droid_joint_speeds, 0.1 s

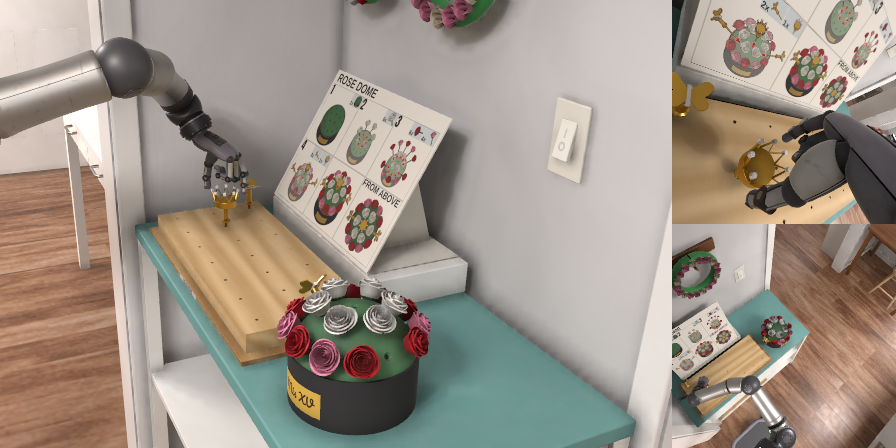R joints 110 11 59 85 -101 -82 119, 558 -12 969, 0 0 -100, 71 -71 0, 43, tips 13 1 105, 13 77 105, 5 37 62, -9 34 56. Torso joints 798. Base. Camera 90 -1396 1503, 42 82 -39, 89 -45 3

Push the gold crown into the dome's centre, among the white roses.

[-0.05, -0.05, -0.08, -0.02, -0.04, 0.05, 0.07, 0.47, 0.000, 0.000, 0.000, 0.000, 0.000, 0.000, 0.000, 0.000, 0.000, 0.000, 0.000, 0.000, 0.000, 0.000, 0.000, 0.00]
